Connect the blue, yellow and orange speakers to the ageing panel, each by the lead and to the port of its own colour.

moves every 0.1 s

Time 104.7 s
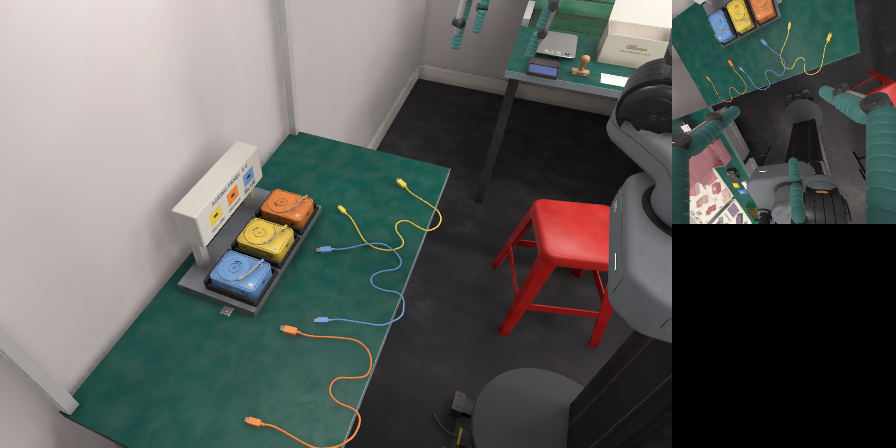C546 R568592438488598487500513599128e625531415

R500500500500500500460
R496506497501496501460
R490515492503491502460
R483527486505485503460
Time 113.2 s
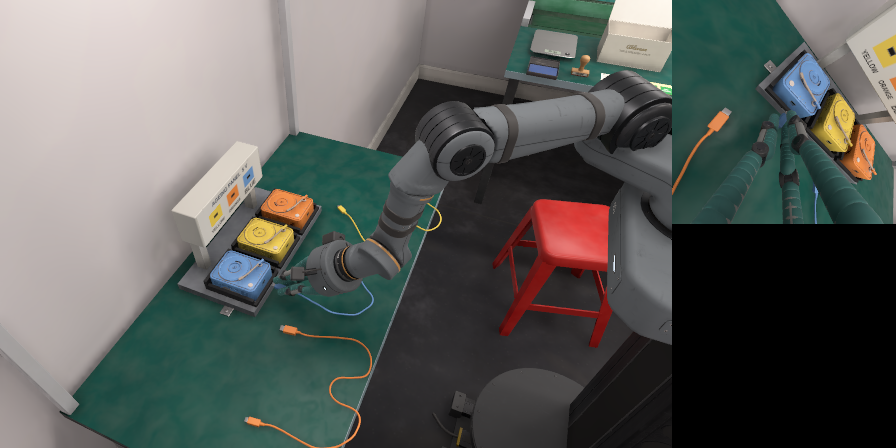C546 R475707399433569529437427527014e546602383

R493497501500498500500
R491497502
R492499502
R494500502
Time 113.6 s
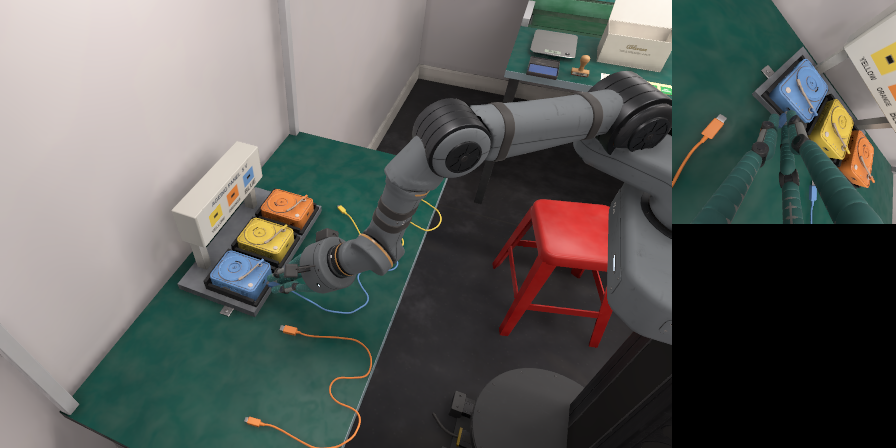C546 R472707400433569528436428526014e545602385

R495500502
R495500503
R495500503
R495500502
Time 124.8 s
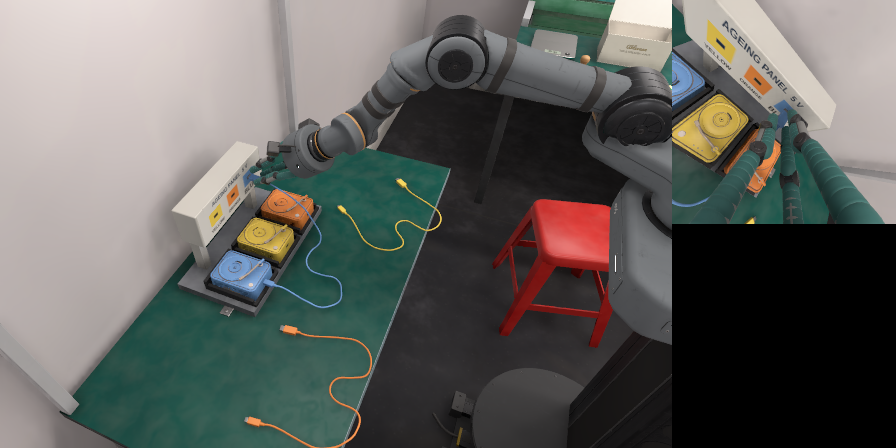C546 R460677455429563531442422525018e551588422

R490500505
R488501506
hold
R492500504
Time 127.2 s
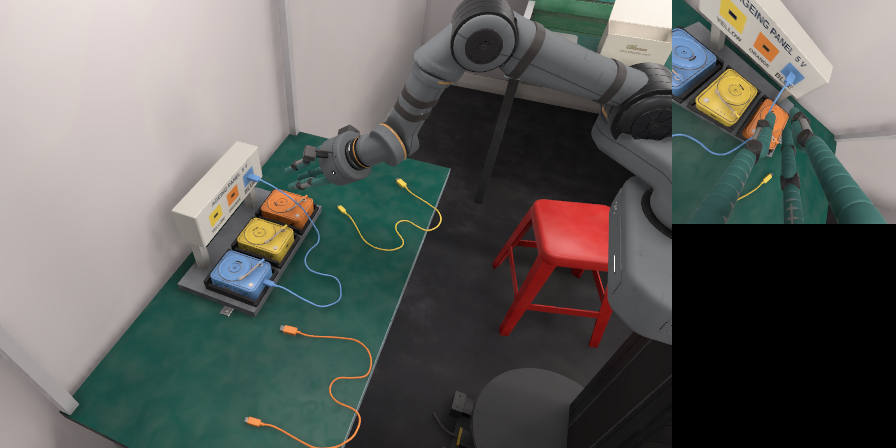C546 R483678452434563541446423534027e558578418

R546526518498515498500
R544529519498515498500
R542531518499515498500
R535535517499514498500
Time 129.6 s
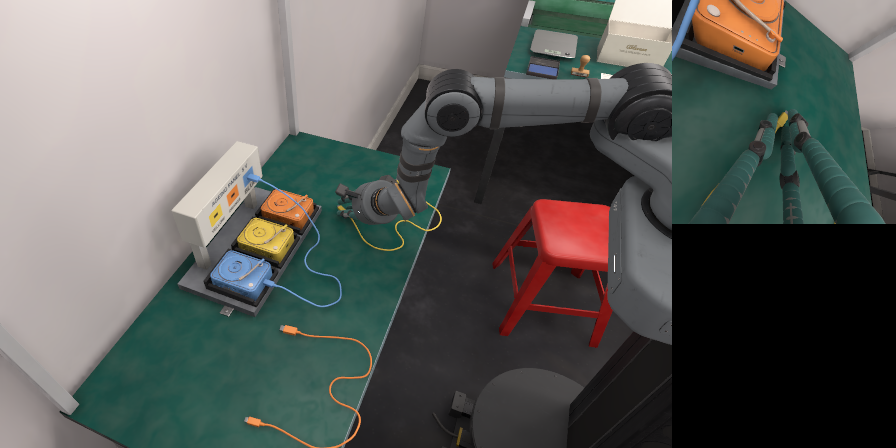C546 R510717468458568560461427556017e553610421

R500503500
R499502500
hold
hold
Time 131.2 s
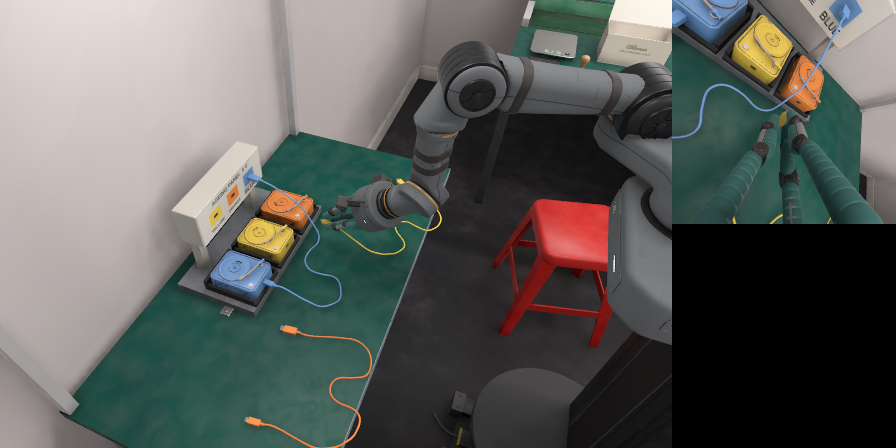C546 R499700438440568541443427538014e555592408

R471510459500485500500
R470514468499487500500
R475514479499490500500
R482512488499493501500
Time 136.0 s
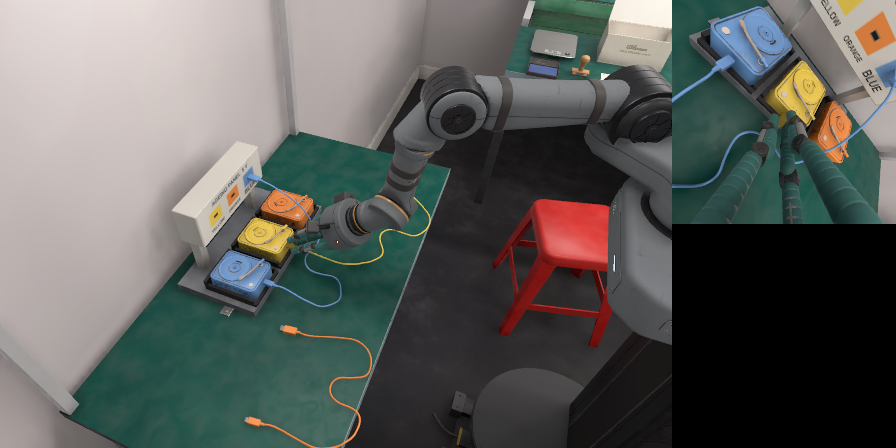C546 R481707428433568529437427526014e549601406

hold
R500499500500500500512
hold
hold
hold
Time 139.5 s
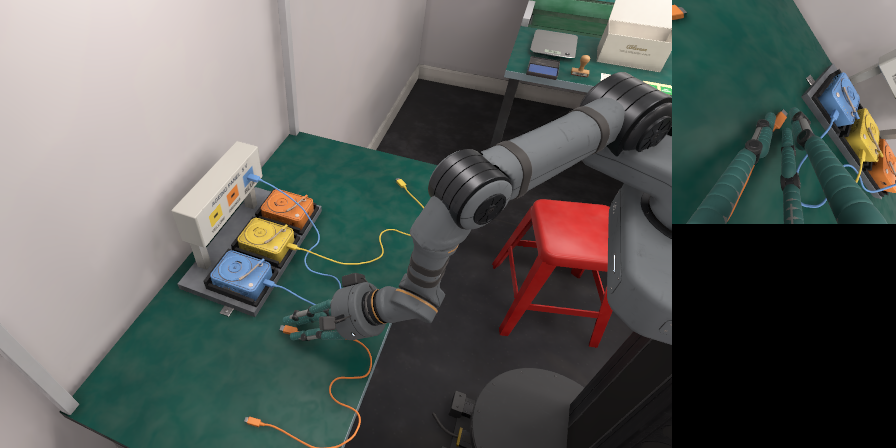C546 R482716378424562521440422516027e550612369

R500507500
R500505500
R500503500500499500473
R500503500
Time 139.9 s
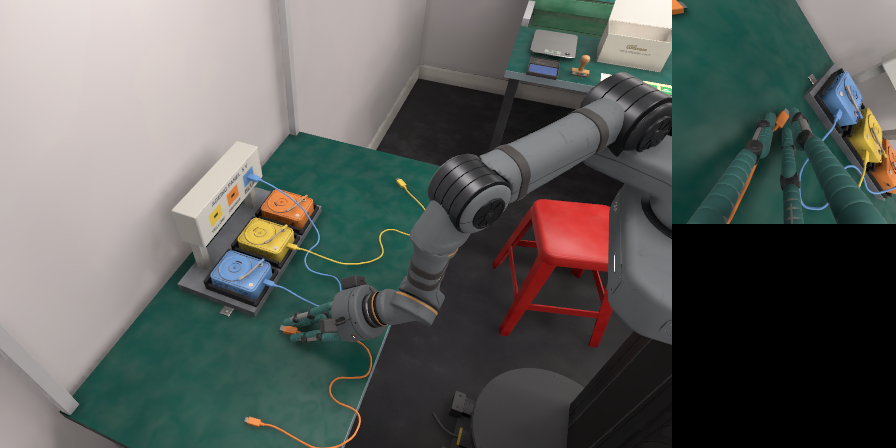C546 R482717378424562520440421515023e550614369

R500503500500500500500
hold
hold
hold
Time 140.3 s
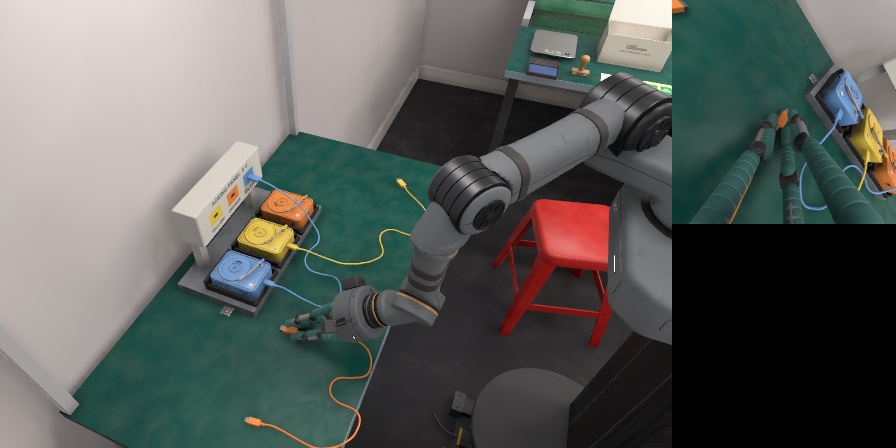C546 R483717378424561520441421515019e550614369

hold
hold
R500492500
R500481501
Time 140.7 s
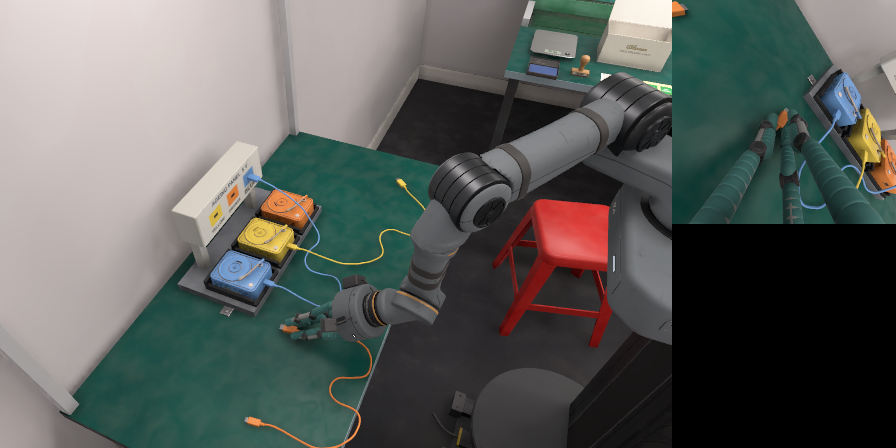C546 R482715378424561520441421516018e550613369

R500473504
R501470507500501500500
R502465514500502500500
R502461521500502500500
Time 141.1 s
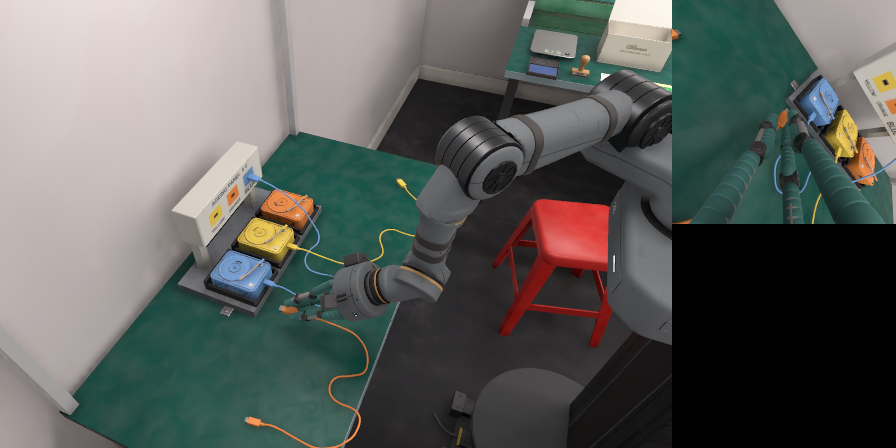C546 R483701383424562521441421517018e552600371

R501460528500503500500
R499462534500503500500
R496467539500504500500
R492471543501504500500
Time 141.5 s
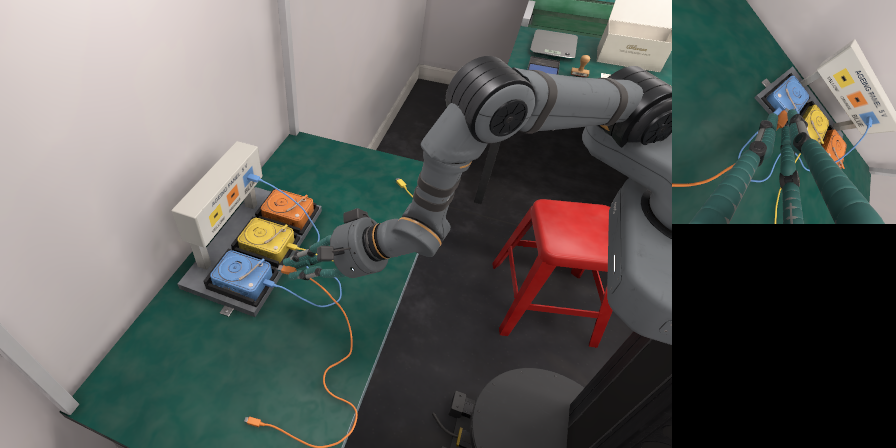C546 R483686397425562525441421520018e554585382

R489477545501503500500
R487483546500503500500
R485487548500503501500
R482488547500503501500
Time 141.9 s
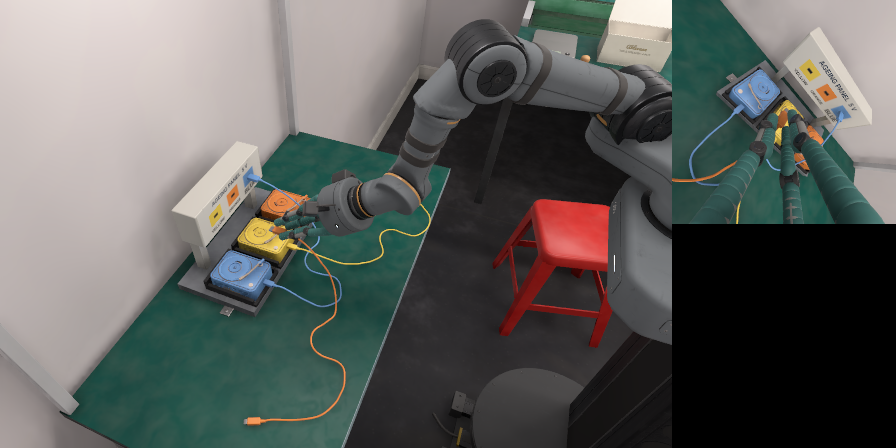C546 R477679417427562528442421522018e555579397

R479492543500503500500
R475495537500502500500
R472499529
R471501524500501501500
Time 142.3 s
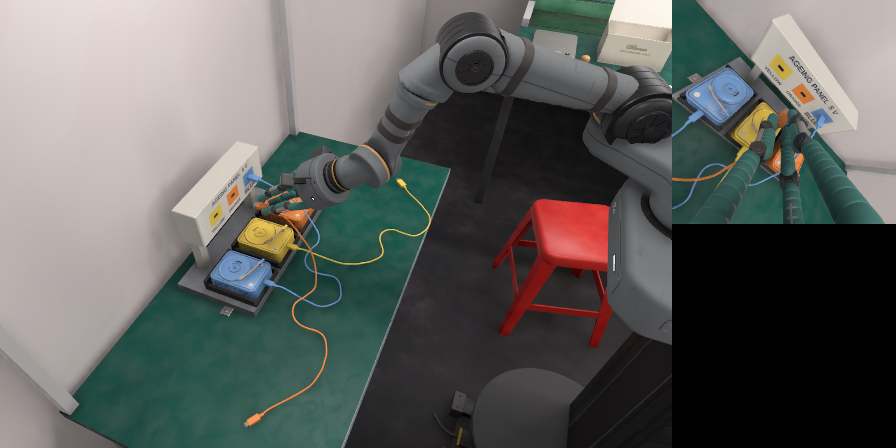C546 R466677432427562530443421523018e552581408

R475501518
R482502511
R490501504
R497500501
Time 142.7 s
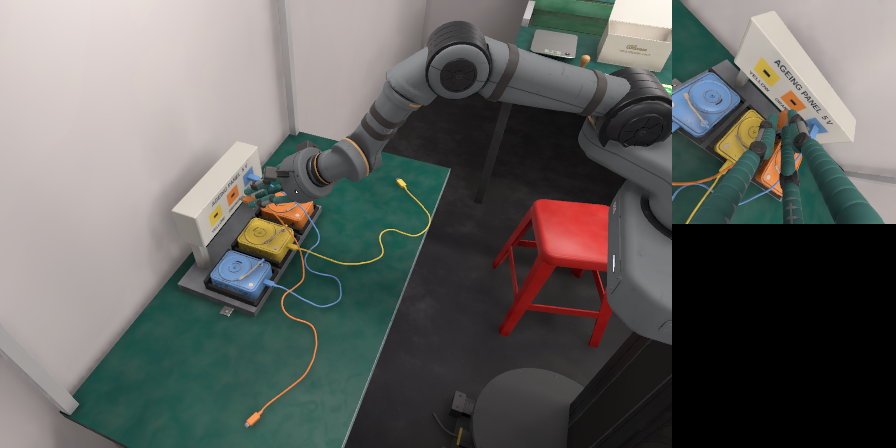C546 R459677437427561530443421524018e549585411

hold
hold
hold
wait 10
R496500501
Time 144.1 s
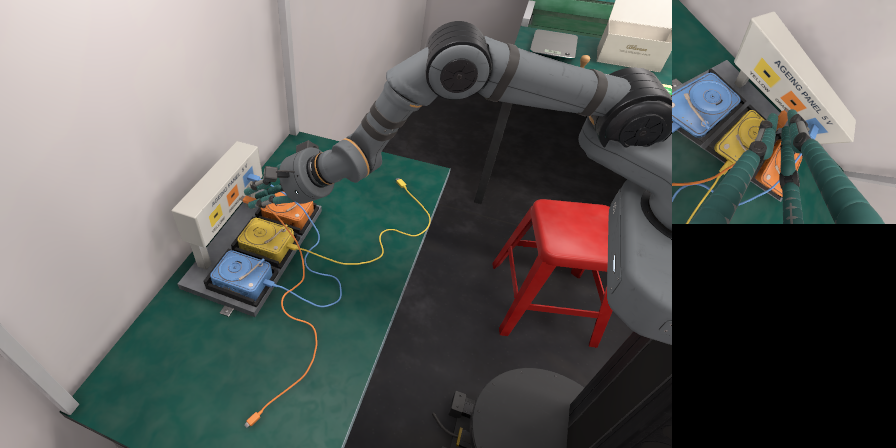C546 R459677437427561530444421524018e549585410

R493500503500501500500
R491500504
R492500503
R494499503
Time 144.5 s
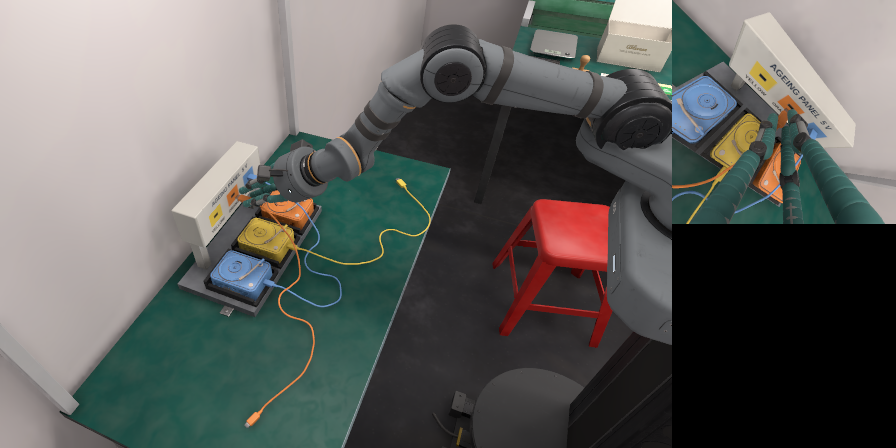C546 R456678438427561531444421524018e547587410

R495499503
R495500502
R495500502
R495500502
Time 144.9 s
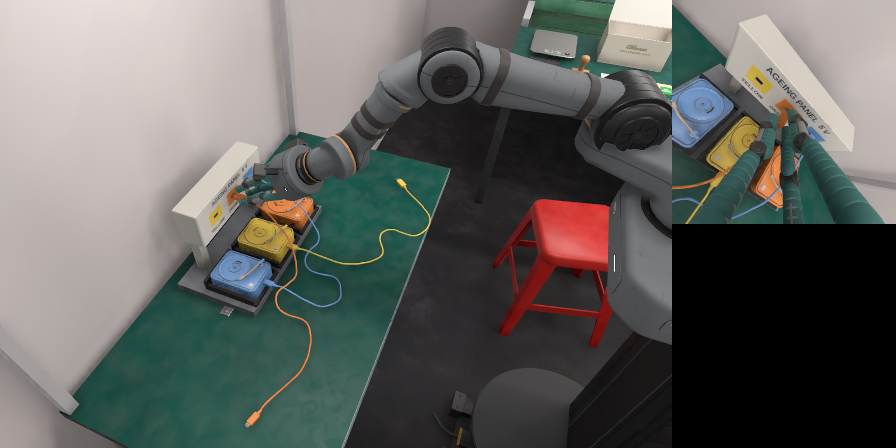C546 R454677439427561531444421524018e546588411

R493500503
R492501504
R490501504
R490501505
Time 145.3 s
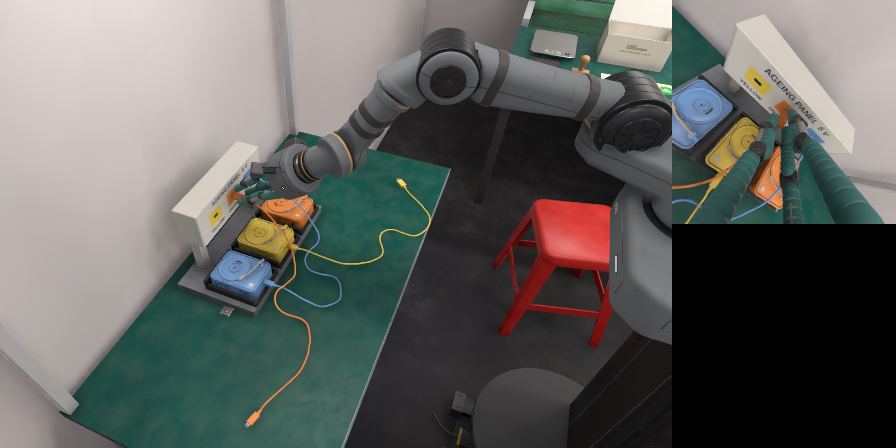C546 R453677439428562531443422525018e545588411

R488501505
R491501504
R492500504501500501500
R495500503
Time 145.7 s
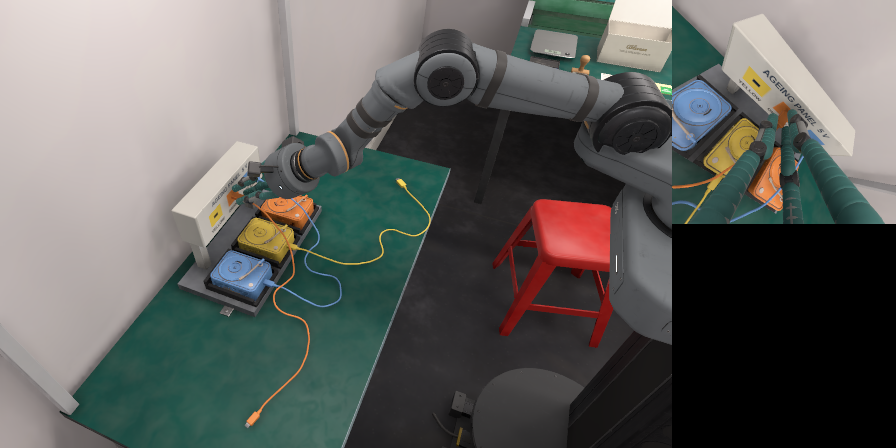C546 R452677440428563531442422525018e544588411

R497500501
R500500500
R502500499
hold
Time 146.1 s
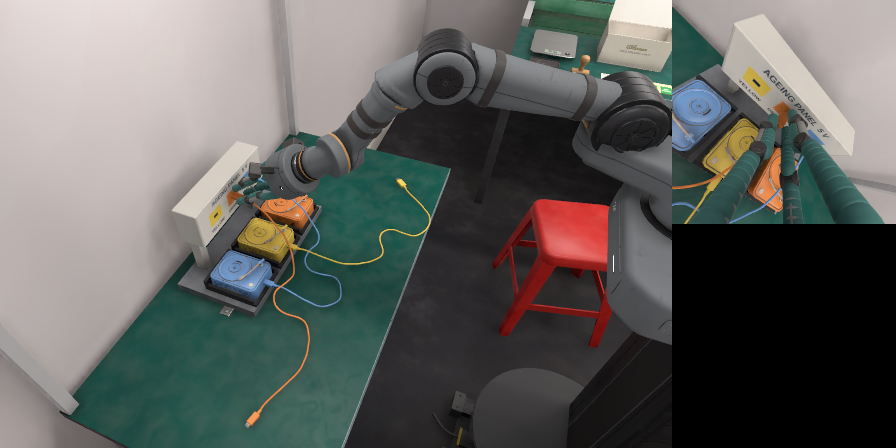C546 R452678440428562531443421524018e545588411

hold
R502499500500500500512
hold
hold
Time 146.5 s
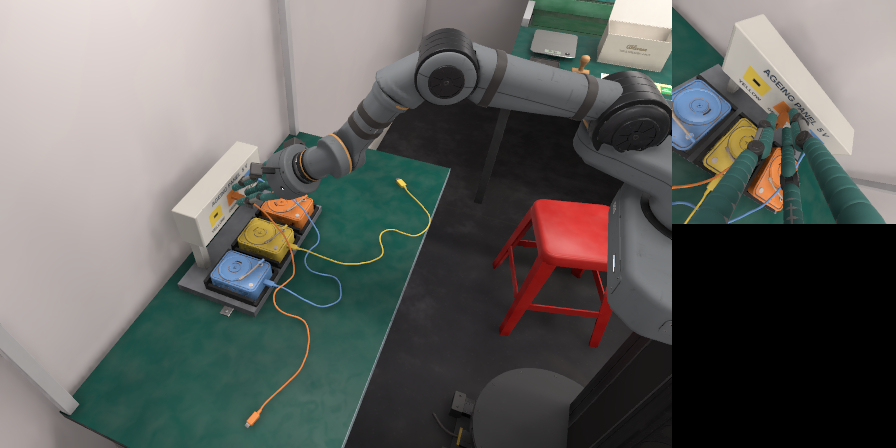C546 R453677439427561531444421524026e545588411

hold
hold
hold
R501500499
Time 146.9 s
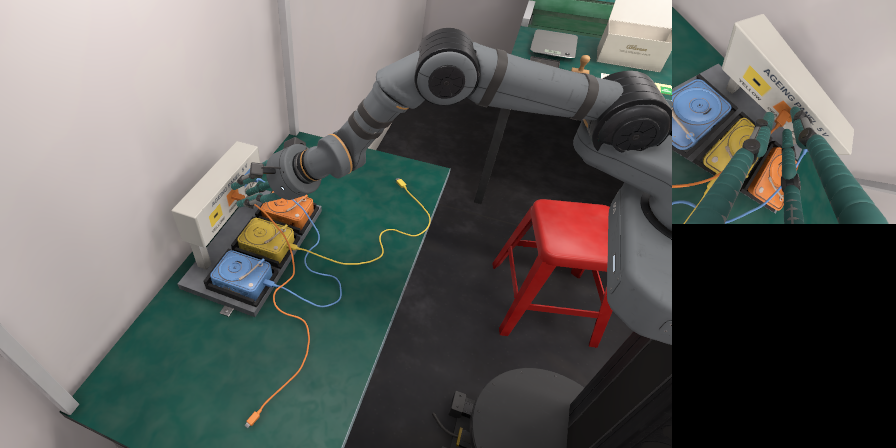C546 R453677440427561531443421524031e545588411

R510497495500498500500
R521494489500495500500
R531491480500492500500
R534493469500488499496
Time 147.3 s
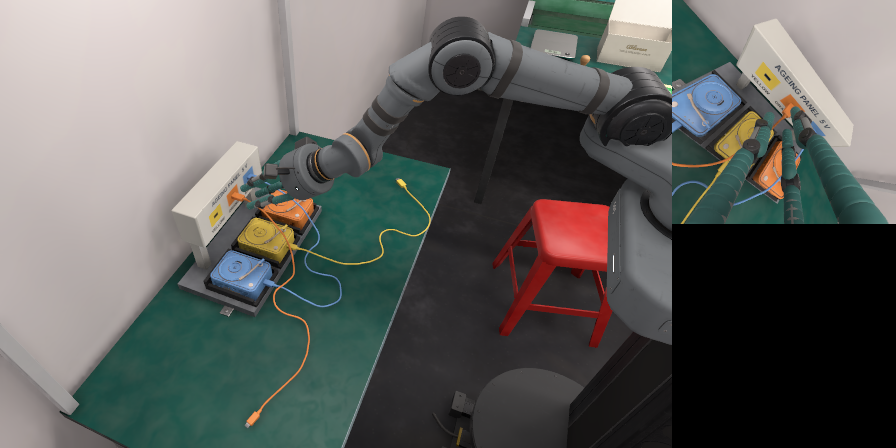C546 R461675435426561527442421520031e551583411

R527499457500485499500
R516506449500482498500
R506511445500481498500
R502514445500481498500
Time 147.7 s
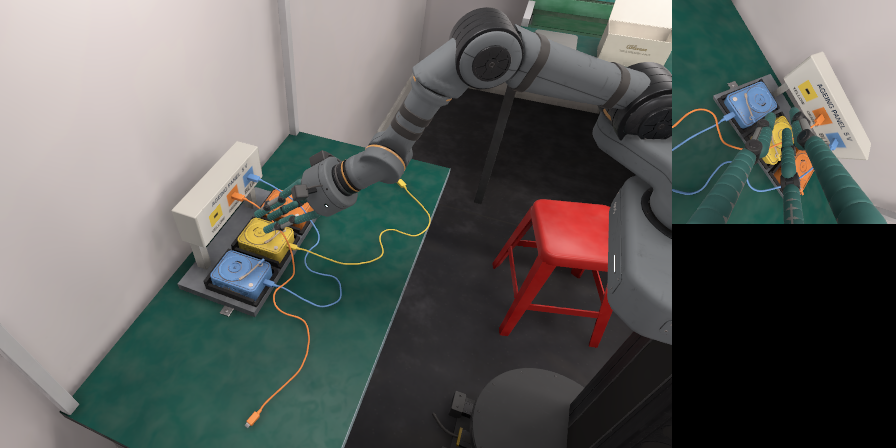C546 R469676415423563509438422505027e557580408

R501514444500481499500
R501513444499481499500
R501513443499481499500
R501514444500481499500
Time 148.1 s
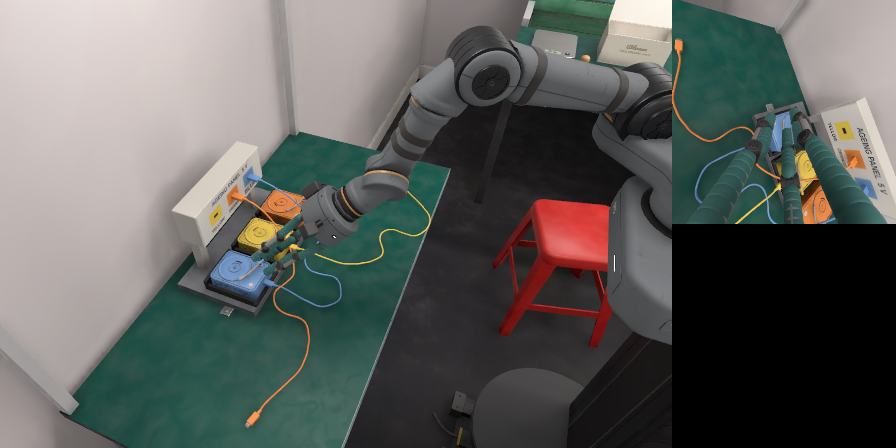C546 R469682392424564488437423488027e556585403

R501514444500481499500
R502513444500481498500
R502513445500481498500
R502513446500481499500
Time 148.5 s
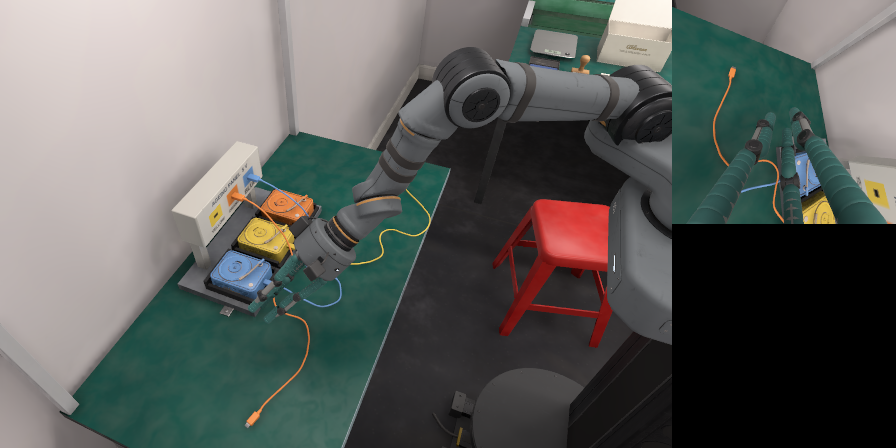C546 R470688368431566469441425471027e551589395

R502514447500481499500
R502517448500482499500
R501522452500482499500
R500529458500483499500
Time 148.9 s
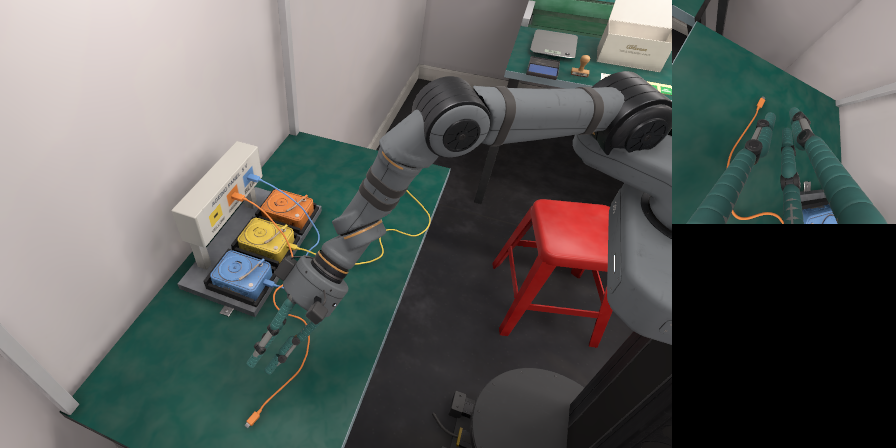C546 R470696346443567451450425456027e543597387

R498534470500485499500
R497535480500488499500
R497530489500492500500
R498522494500495500500
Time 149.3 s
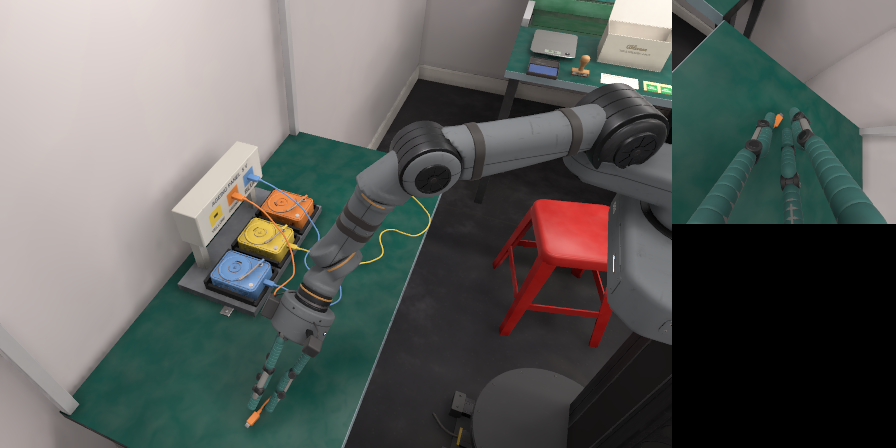C546 R469710336454567442458426447027e536611383

R499511499500497500500
R499504500
hold
R500500500
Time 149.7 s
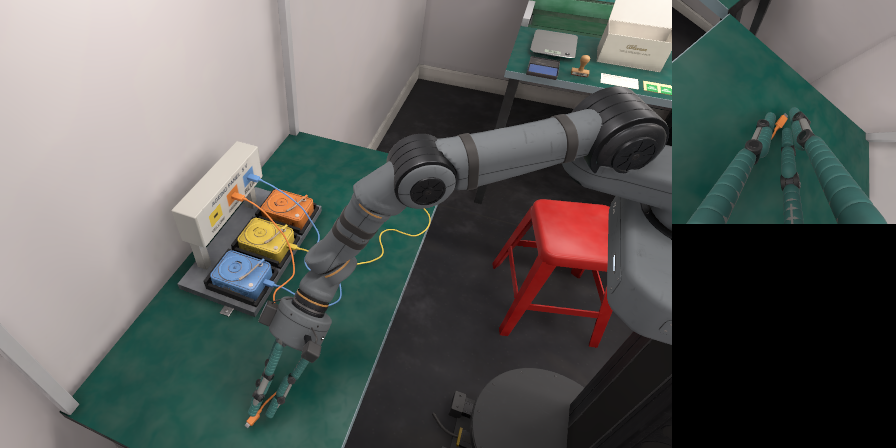C546 R469713335456567441460426446027e535615382

hold
hold
R496502500500501501496
R492505499
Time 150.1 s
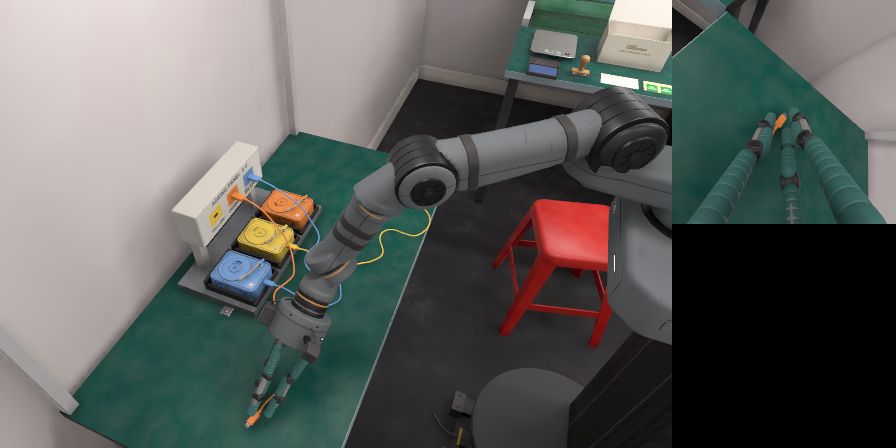C546 R468713335455567441460426446023e536616382

R493508498500501500500
R495509499
R498508500
R499507501
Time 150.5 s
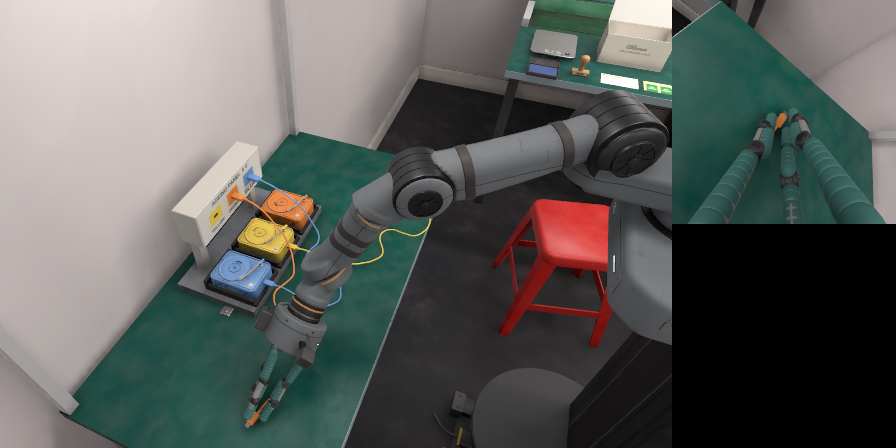C546 R466717335455567441459426447023e535620381

R500505500
R500503500500501500477
R500504500
hold
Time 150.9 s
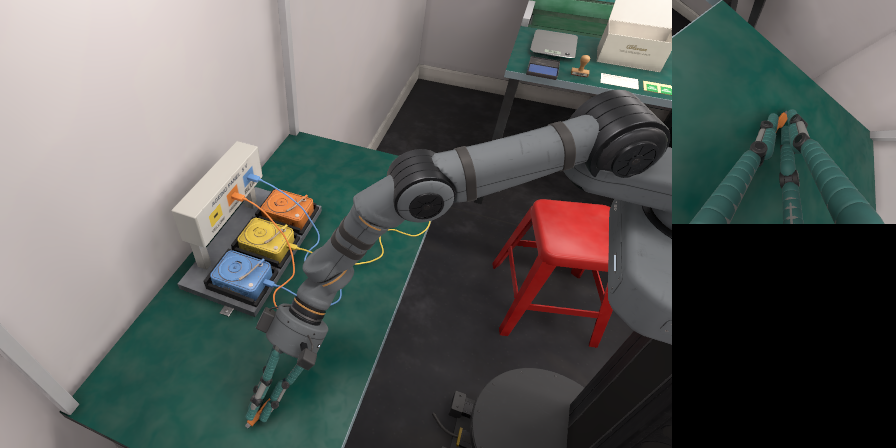C546 R466717335454567441459426447016e535621381

R499503500501500500500
R499503500
hold
hold
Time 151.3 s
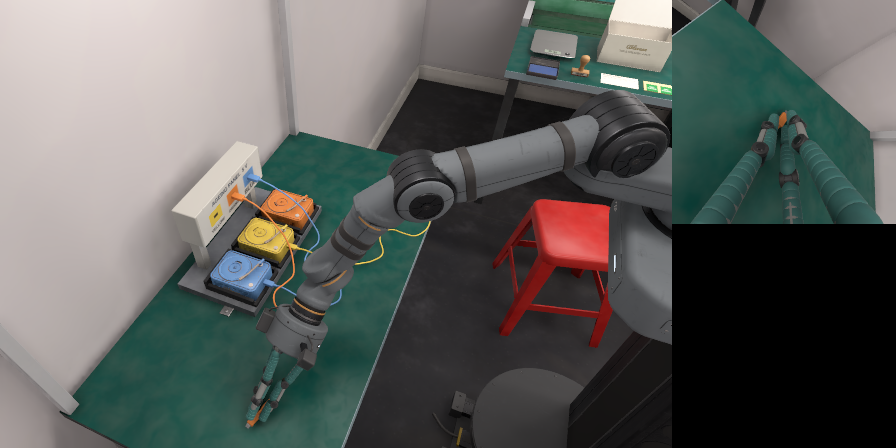C546 R466717335455567441459426447015e535621381

hold
hold
R499501500
R499492501
R500481503500502500500
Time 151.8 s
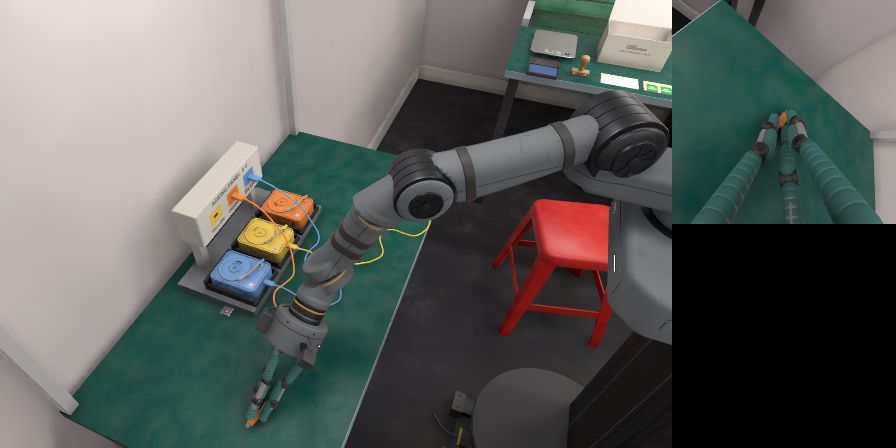C546 R466717335454567442459426447014e535620381

R504474511500505500500
R508474522500508500500e511469515
R512478534499512500500
R516482543499516500500
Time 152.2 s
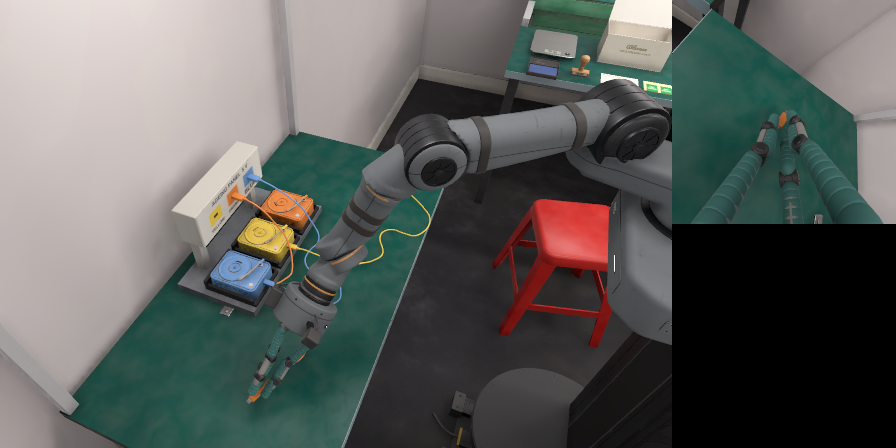C546 R469706344447567448453426452014e540607387

R518485548499518500500
R518487550500518500500
R518490552500518500500
R518494552500516500500
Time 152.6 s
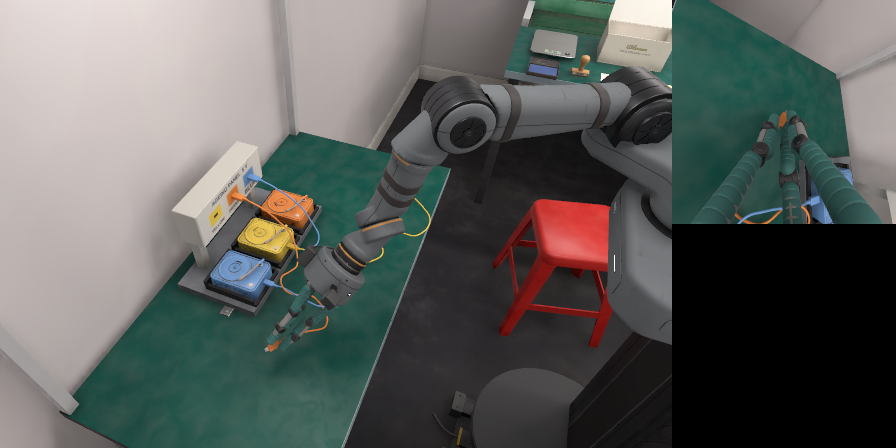C546 R477700365435567464442426467014e549597395

R519497552500515500500
R519500553500515500500
R519502553500515500500
R518502553500514500500
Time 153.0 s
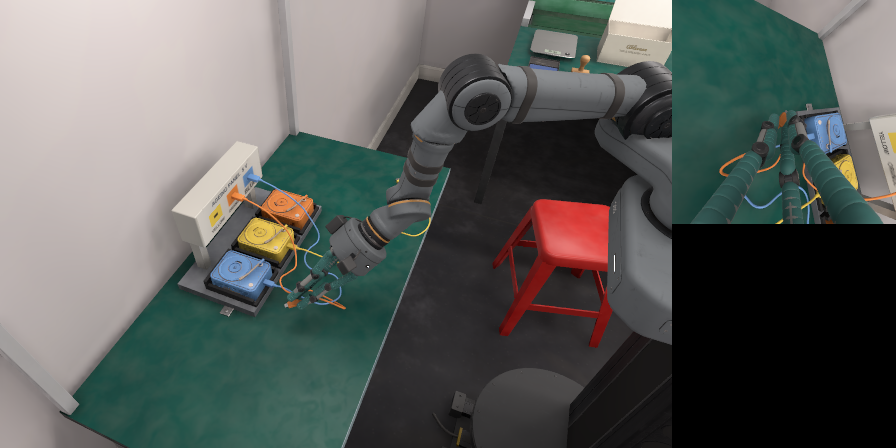C546 R486700388429567479436426481014e556594404

R518502553500514500500
R519502553500514500500
R520501552500514500500
R520501553500514499500
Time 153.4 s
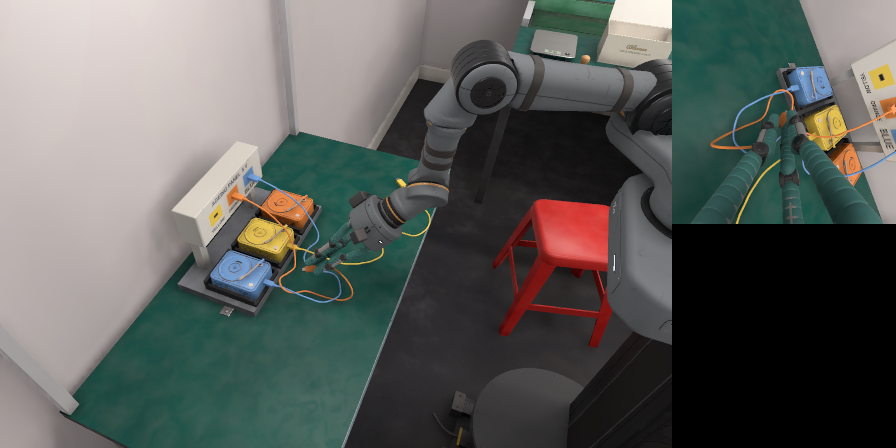C546 R494700410426567494434425494014e561593414

R519502553500514500500
R519503553500515500500
R516504553500516500500
R511506553500516500500
